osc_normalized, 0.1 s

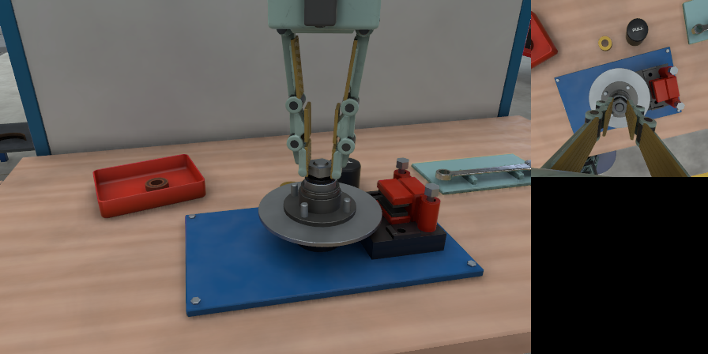R 651 -457 141, 0 0 -100, -38 -92 0, 28. Camera 144 -305 372, 89 -14 -44, -16 -99 -3

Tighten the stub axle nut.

[0.000, 0.000, 0.000, 0.000, 0.000, 0.000, 0.52]
